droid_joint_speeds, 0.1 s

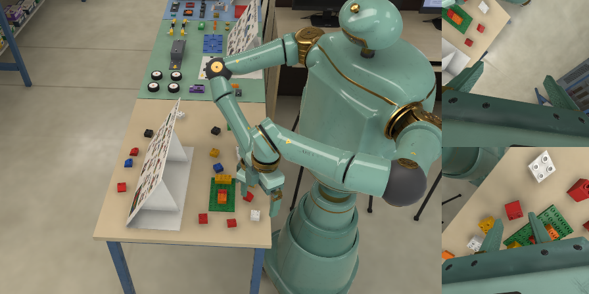R joints 80 25 -123 110 -138 71 -43, 325 -111 57, 1 -1 -100, 87 50 0, 47. L joints 117 34 -106 101 139 -101 95, 451 150 375, 0 0 -100, 0 100 0, 110. Torso joints 424. Base. Camera 851 701 1213, -32 -64 -70, -89 45 0

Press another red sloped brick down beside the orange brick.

[0.00, -0.06, -0.03, -0.01, -0.08, 0.00, -0.06, 0.58, 0.00, 0.02, 0.00, 0.01, 0.00, 0.00, 0.00, 0.00, 0.000, 0.000, 0.000, 0.00]
